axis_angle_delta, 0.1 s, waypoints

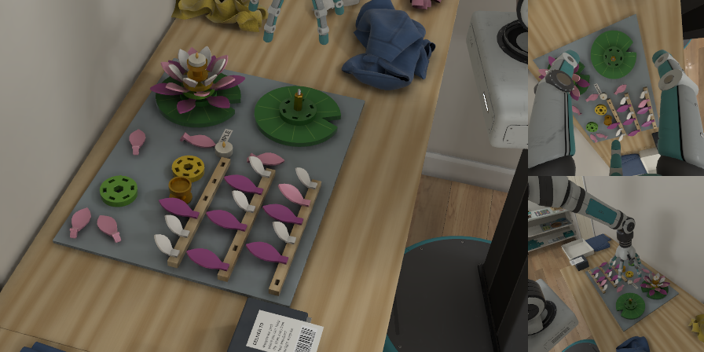R 512 -83 314, 0 0 -100, 0 100 0, 158, tips 0 -90 147, 85 -28 147, 53 73 147, -53 73 147, -85 -28 147. Base. Camera 556 1301 1246, 0 -71 -71, -100 -3 3

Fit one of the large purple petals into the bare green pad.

thumb: 0.0 0.3 0.0; index: -0.4 0.1 0.1; middle: -0.2 -0.3 0.1; ring: 0.2 -0.3 0.1; little: 0.4 0.1 0.1
